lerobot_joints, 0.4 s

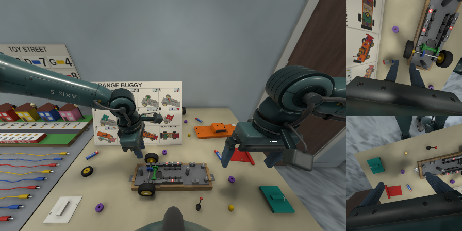R joints 105 59 -83 135 -71 98 -102, 301 -198 162, 1 0 -100, 0 100 0, 110. L joints 127 32 -129 118 -69 59 -18, 395 121 88, 5 -6 -100, -100 -4 -4, 29. Torso joints 277. Base. Head 0 35. Camera 117 0 442, 82 0 -57, 0 -100 0
{"right_j1.pos": 105.3, "right_j2.pos": 58.9, "right_j3.pos": -83.1, "right_j4.pos": 135.3, "right_j5.pos": -70.6, "right_j6.pos": 98.0, "right_j7.pos": -101.7, "right_grip.pos": 100, "left_j1.pos": 127.4, "left_j2.pos": 31.9, "left_j3.pos": -128.8, "left_j4.pos": 117.8, "left_j5.pos": -69.0, "left_j6.pos": 58.6, "left_j7.pos": -17.6, "left_grip.pos": 27, "t1.pos": 276.7, "forward.pos": 0.0, "left.pos": 0.0, "turn_left.pos": 0.0, "pan.pos": 0.1, "tilt.pos": 34.9}

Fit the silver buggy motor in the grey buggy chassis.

{"right_j1.pos": 105.3, "right_j2.pos": 58.9, "right_j3.pos": -83.0, "right_j4.pos": 135.2, "right_j5.pos": -70.5, "right_j6.pos": 98.1, "right_j7.pos": -101.7, "right_grip.pos": 100, "left_j1.pos": 120.1, "left_j2.pos": 41.6, "left_j3.pos": -125.2, "left_j4.pos": 112.9, "left_j5.pos": -73.1, "left_j6.pos": 60.2, "left_j7.pos": -75.0, "left_grip.pos": 27, "t1.pos": 276.3, "forward.pos": -0.2, "left.pos": -0.1, "turn_left.pos": 0.0, "pan.pos": 0.2, "tilt.pos": 35.0}
